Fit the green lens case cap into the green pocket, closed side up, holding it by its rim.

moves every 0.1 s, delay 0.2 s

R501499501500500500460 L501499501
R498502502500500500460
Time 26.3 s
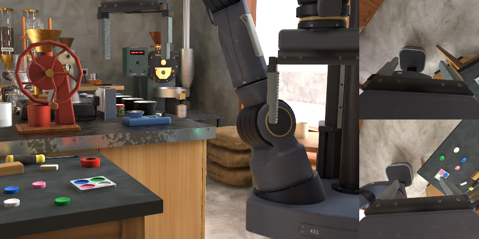C508 R477497437500600500405500532110e523455498 L547520390500600500405500532110e617461425

R493506503500500500460
R484513505500500500460
R474521507500500500460
R468528509
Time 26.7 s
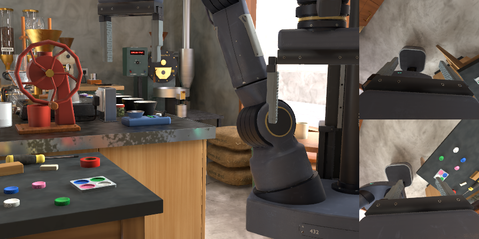C508 R474500438500600500405500532073e522455498 L547520390500600500405500532110e617461425

R466533509
R466536509
R467539510
R469541509
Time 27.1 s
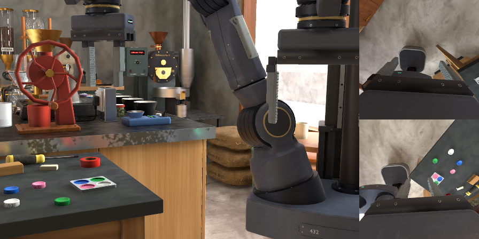C508 R459514441501600500405501532047e515457496 L547520390500600500405500532110e617461425

R471542508
R474545507
R478547506
R483546505
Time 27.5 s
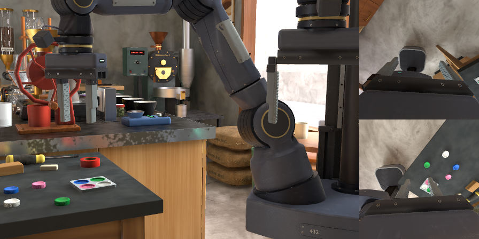C508 R446533444501600500405501532047e505462493 L547520390500600500405500532110e617461425

R487546505e480514500
R492541503
R496534502
R499523501
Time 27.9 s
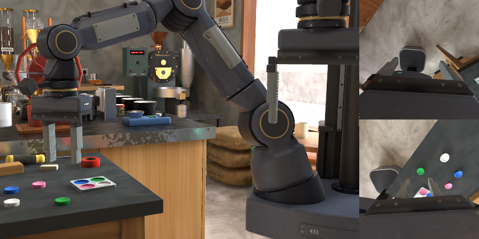C508 R439555446501600500405501532047e497468492 L547520390500600500405500532110e617461425

R500516501
R501508501
hold
hold
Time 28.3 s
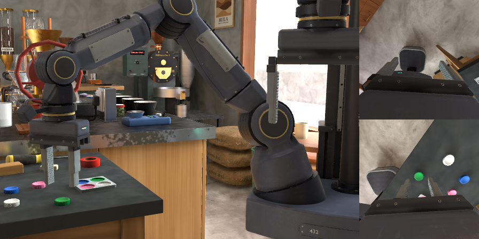C508 R439561446501600500405500532047e494470492 L547520390500600500405500532110e618461425

hold
hold
hold
R502498501
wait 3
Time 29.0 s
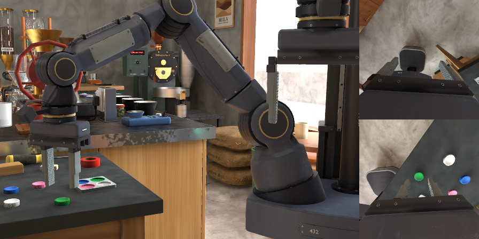C508 R439561446500600500405500532047e494470492 L547520390500600500405500532110e617461425

R501503500
R502508500
R502511500
R501512500500500501500
R501511500
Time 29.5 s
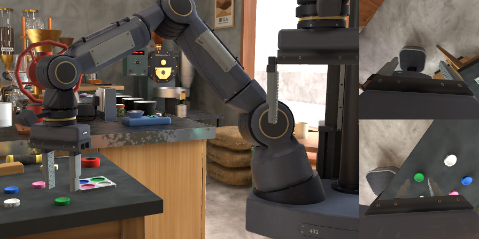C508 R439564446500600500405500532047e493471492 L547520390500600500405500532110e617461425

R501508500
R501505501
R501503501
hold
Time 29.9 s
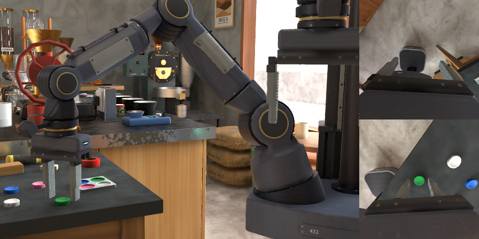C508 R439568446500600500405500532047e492472491 L547520390500600500405500532110e617461425

hold
R501499501500500500477
hold
hold
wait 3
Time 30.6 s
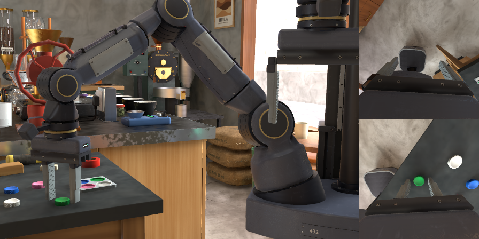C508 R439568446500600500405500532034e492472491 L547520390500600500405500532110e617461425

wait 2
R502498500500500500495
hold
R501499500
hold
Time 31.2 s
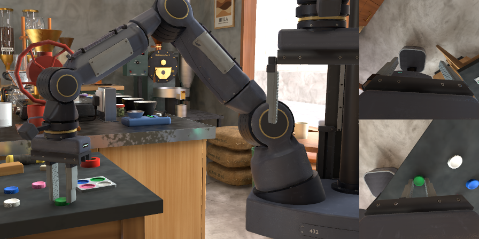C508 R439568446500600500405500532029e492472491 L547520390500600500405500532110e617461425

hold
R502493502
R502487505
R504482514
R507480524
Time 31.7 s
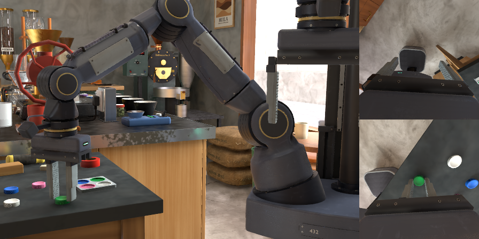C508 R439566447500600500405500532029e493471491 L547520390500600500405500532110e617461425

R510483534
R512488541
R512493545
R512497546
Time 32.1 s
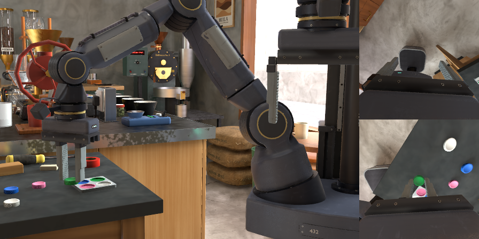C508 R443560460500600500405500532029e502464496 L547520390500600500405500532110e617461425

R512501542
R511503537500500500500
R509505531
R507505524
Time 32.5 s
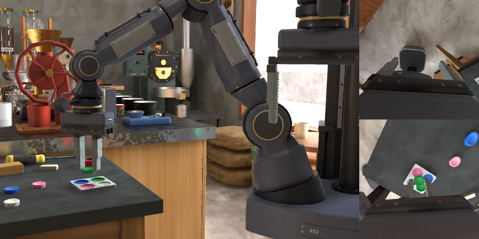C508 R448560479500600500405500532029e511460499 L547520390500600500405500532110e617461425

R505506515
R503505508
R502503505
hold
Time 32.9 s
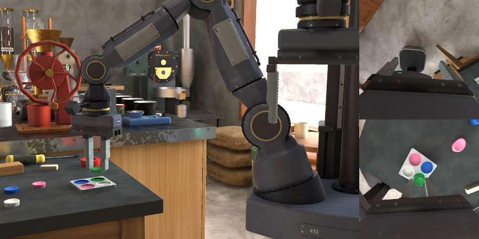C508 R449563484500600500405500532029e512459500 L547520390500600500405500532110e617461425

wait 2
R501500500
R501501500
R501503500
R501503500
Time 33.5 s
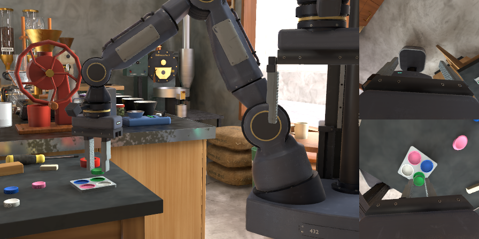C508 R449563485500600500405500532029e512459500 L547520390500600500405500532110e617461425

R501503500
R501503501
R501504501
R501504501
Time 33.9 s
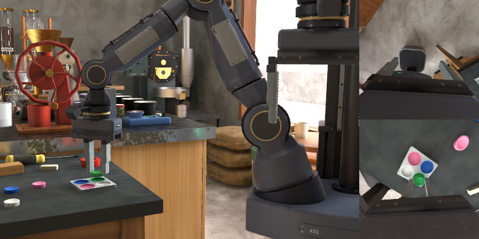C508 R449565484500600500405500532029e511460500 L547520390500600500405500532110e617461425

R501504500
R501504500
R501504500
R501504501
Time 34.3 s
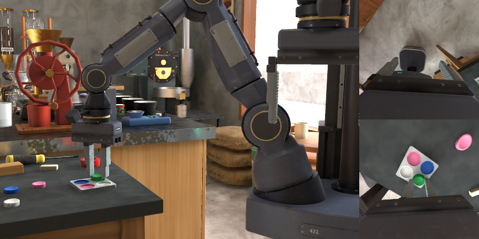C508 R449567485500600500405500532029e509461500 L547520390500600500405500532110e617461425

R502503501
R501499501
hold
hold
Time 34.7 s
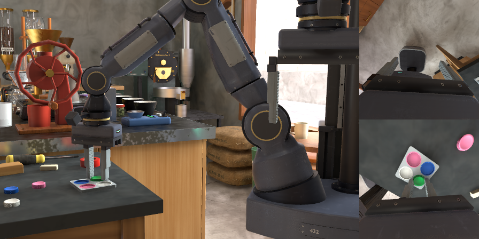C508 R449568485500600500405500532029e509461500 L547520390500600500405500532110e617461425

hold
hold
hold
R502499500500500500515
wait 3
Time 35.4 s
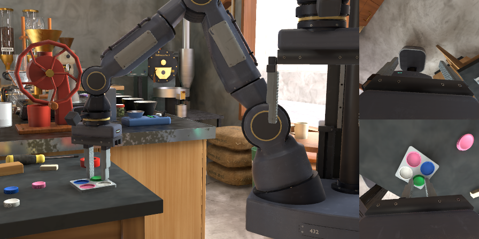C508 R449568485500600500405500532030e509461500 L547520390500600500405500532110e617461425

hold
hold
R501496501499500500516
R501492501
R501485501
